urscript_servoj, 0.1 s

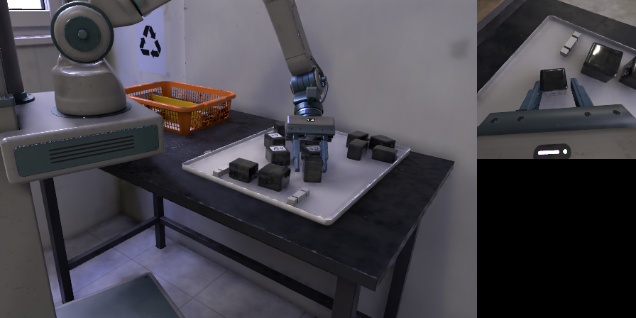R joints 16 56 -4 100 -51 54 -30, 447 -299 34, -42 -56 -71, -80 60 0, 49. Torso joints 522. Base. Camera -158 -853 379, 54 75 -38, 82 -58 3
servoj([0.2859, 0.9711, -0.0770, 1.7527, -0.8924, 0.9345, -0.5299])
rq_move(141)
set_torso([0.522])
set_base([0.000, 0.000, 0.0000])

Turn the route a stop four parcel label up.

servoj([0.2782, 0.9721, -0.0819, 1.7559, -0.9010, 0.9326, -0.5233])
rq_move(171)
set_base([0.000, 0.000, -0.0005])
